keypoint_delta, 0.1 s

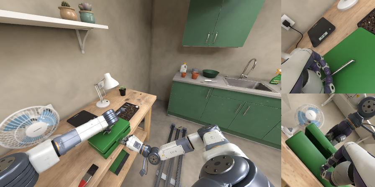R -121 601 380, -73 47 50, -54 -84 2, 0, tips 17 37 125, 18 53 126, 6 45 62, -10 43 56, -22 42 51. L -232 543 422, 0 100 0, 83 0 -56, 0, tips 18 -36 107, 20 -51 108, 7 -45 63, -10 -43 56, -22 -42 51. Base. Camera 635, 0 50 87, 100 0 0

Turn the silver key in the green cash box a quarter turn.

R501499500500502498500501500t500499500i499501500m500500500r500500500l500500500 L500500500501500499501500499t500502500i500499500m500500501r500500500l500500500
